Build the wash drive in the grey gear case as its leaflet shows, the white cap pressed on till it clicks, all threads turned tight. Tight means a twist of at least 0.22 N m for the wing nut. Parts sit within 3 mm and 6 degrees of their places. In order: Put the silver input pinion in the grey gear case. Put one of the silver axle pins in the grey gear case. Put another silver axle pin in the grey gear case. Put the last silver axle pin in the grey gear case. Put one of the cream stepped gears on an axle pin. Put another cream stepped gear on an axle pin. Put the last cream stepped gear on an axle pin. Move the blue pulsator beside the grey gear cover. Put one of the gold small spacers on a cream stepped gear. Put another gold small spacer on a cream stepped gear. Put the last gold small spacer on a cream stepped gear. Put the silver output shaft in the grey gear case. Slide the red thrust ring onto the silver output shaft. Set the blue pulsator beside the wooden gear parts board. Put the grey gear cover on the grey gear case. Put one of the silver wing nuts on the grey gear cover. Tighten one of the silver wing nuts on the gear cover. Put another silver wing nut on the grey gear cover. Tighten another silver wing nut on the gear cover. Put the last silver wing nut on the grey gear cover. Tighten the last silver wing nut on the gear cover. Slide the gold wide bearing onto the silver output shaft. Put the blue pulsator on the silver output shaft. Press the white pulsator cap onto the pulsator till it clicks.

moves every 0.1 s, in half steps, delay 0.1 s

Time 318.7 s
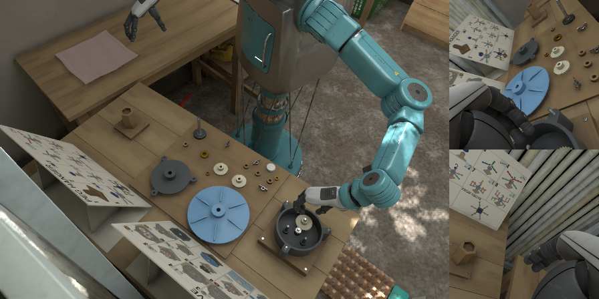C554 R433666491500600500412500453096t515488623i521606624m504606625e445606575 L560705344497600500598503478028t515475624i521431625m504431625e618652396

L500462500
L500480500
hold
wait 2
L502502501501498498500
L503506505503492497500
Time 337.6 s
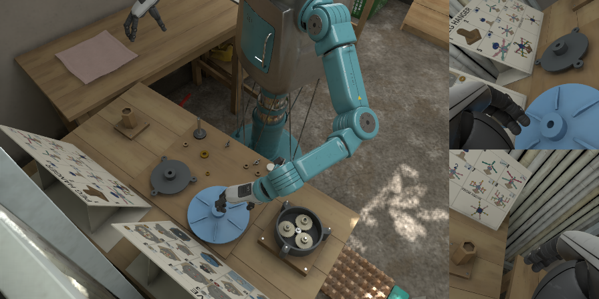C554 R433666491500600500412500453096t515488623i521606624m504606625e445606575 L506717351497600501600503496058t515490625i521416625m504416626e588671390

L455542520498512499500
L475536511
L489520504499502502500
L497506500
hold
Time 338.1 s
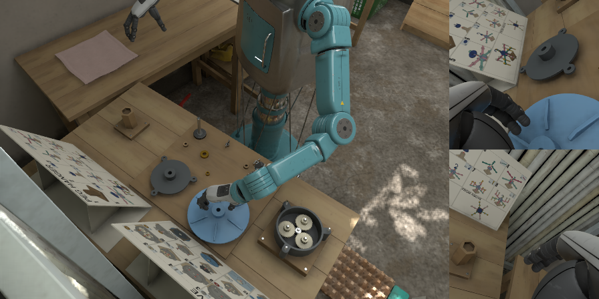C554 R433666491500600500412500453096t515488623i521606624m504606625e445606575 L495726356497600500599503487058t515490625i521416625m504416626e576676392

hold
L501514498t500497500i500503501m500503500
L501528498t500495500i500505501m500505500
L502530501i500505500m500505500
L500524500t500496500i500505500m500505500
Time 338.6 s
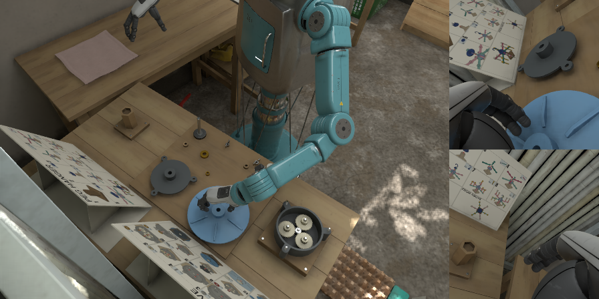C554 R433666491500600500412500453096t515488623i521606624m504606625e445606575 L495729356497600500599503486054t515488625i521419626m504419626e576677393

L500514500t500496500i500506500m500505500
Lt500496500i500506500m500506500
Lt500496500i500506500m500506500
Lt500496500i500507500m500506500
Lt499495500i500507500m500501500
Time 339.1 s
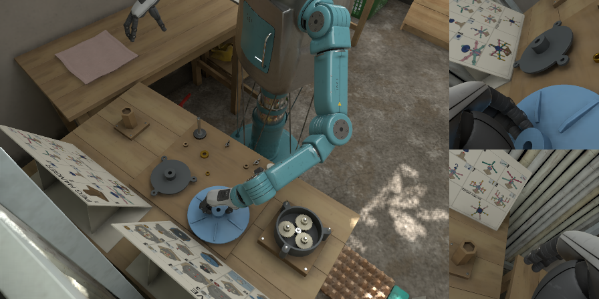C554 R433666491500600500412500453096t515488623i521606624m504606625e445606575 L495732356497600500599503486040t516482625i521427626m504427626e575678393

Lt500494499i500504499m500502499
Lt501484496i499509497m500505498
Lt502476493i499514495m500508497
Lt501481496i499512497m500506498
Lt501481496i499513497m500507498
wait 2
L493484505
L483468514
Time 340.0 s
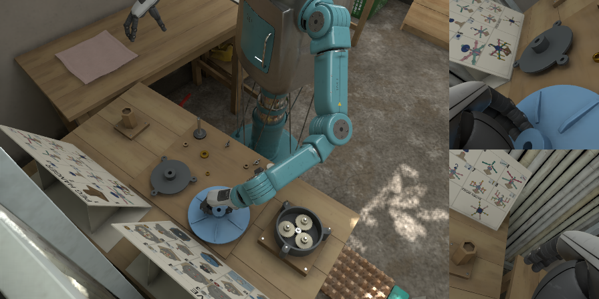C554 R433666491500600500412500453096t515488623i521606624m504606625e445606575 L495732356497600500599503486035t515480624i521430625m503429625e575678393

L463462529
L444462545t502480495i500514496
L433466556t502477494i500516496m501508498
L427472559t502474493i500518495m501509498
L423480561t502473493i499518495
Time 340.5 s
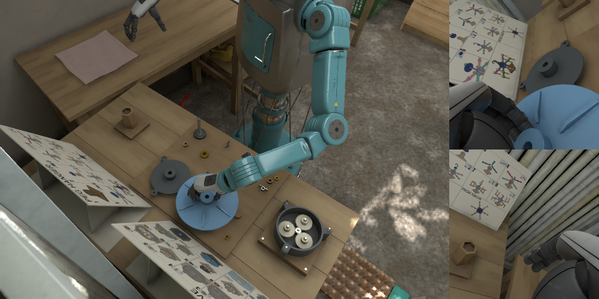C554 R433666491500600500412500453096t515488623i521606624m504606625e445606575 L484724365497600500599503487035t515480624i521430625m504430625e571678393

L422484562
L422488562
L426492561
L433498556
L442504548
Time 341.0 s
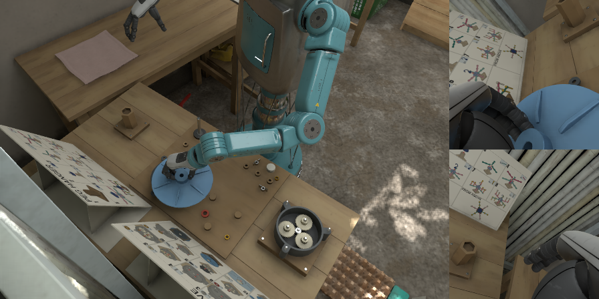C554 R433666491500600500412500453096t515488623i521606624m504606625e445606575 L463720382497600500599503487034t515480624i521430625m504430626e555680398

L459514533
L475520521
L488514508
hold
L501498498500498500500
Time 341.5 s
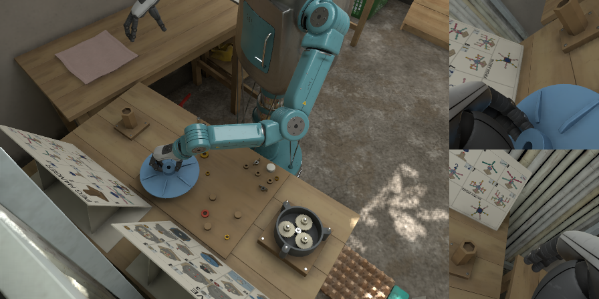C554 R433666491500600500412500453096t515488623i521606624m504606625e445606575 L453724390497600500599503486034t515480624i521430625m504430626e547682402

hold
hold
L500500500t504473493
L500502500
L500506500
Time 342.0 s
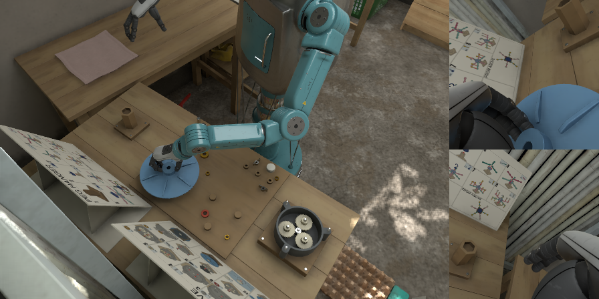C554 R433666491500600500412500453096t515488623i521606624m504606625e445606575 L453724390497600500599503487034t515480624i521430625m504430626e547682402

L500506500
L499504502
L499502502
hold
hold
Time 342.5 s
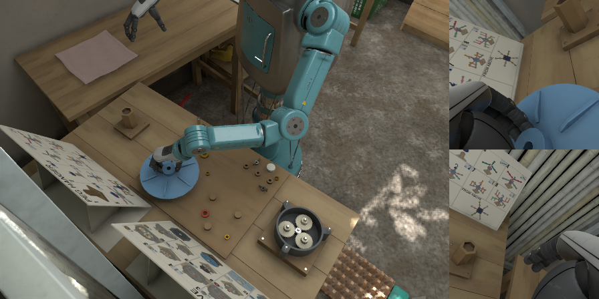C554 R433666491500600500412500453096t515488623i521606624m504606625e445606575 L453725390497600500599503487034t516480624i521430626m504430626e547682403

hold
Lt501486497i499509498m500504499
Lt501500500i500501500m500501500
Lt500501500i500499500m500499500
L500496500t500501500i500498500m500498500
L501494498t500501500i500498500m500497500
L501492498t500502500i500497500m500497500
